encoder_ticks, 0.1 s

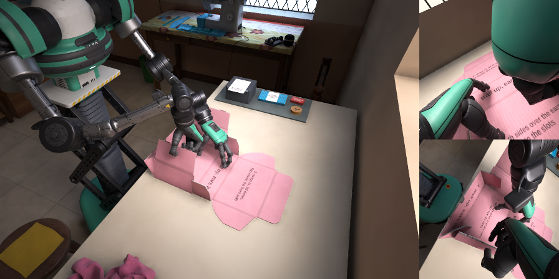R joints 47 18 -42 85 42 -105 -37, 474 -124 101, -12 -56 -82, 19 80 -57, 6, tips 17 31 108, 18 60 107, 6 43 71, -10 44 63, -21 39 55. L joints 30 11 -40 82 16 -56 35, 547 -10 17, 0 -26 -97, -99 15 -4, 96, tips 15 10 123, 24 -104 125, 7 -105 125, -10 -40 67, -21 -39 60. Torso joints 313. Base. Camera 804 -621 697, -30 69 -66, 92 40 0
2581,2253,1566,3013,2529,850,1625,6,17,31,108,18,60,107,6,43,71,-10,44,63,-21,39,55,2393,2170,1592,2977,2233,1416,2448,96,15,10,123,24,-104,125,7,-105,125,-10,-40,67,-21,-39,60,313,0,0,2048

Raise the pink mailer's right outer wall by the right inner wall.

2571,2260,1580,3002,2540,865,1618,6,18,31,106,18,63,108,6,44,74,-10,41,65,-21,39,61,2391,2165,1589,2954,2230,1432,2448,85,15,6,124,24,-104,125,5,-101,127,-10,-39,67,-21,-39,60,312,0,0,2048
